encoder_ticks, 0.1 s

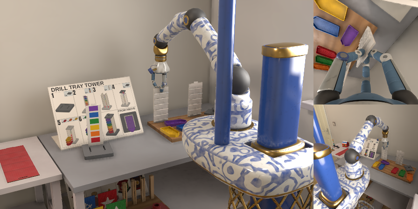R joints 2 46 0 71 0 59 2, 645 -24 203, 5 -1 -100, 100 -6 5, 0, tips 0 -10 146, 4 5 145, -6 5 145. Torso joints 584. Base. Camera -951 909 688, 83 -47 -29, -50 -87 -2
2072,2574,2046,2859,2045,2724,2066,0,0,-10,146,4,5,145,-6,5,145,584,0,0,2048

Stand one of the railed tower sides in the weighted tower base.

2065,2539,2049,2868,2043,2747,2062,38,0,19,125,-27,-15,112,26,-15,113,585,0,0,2048
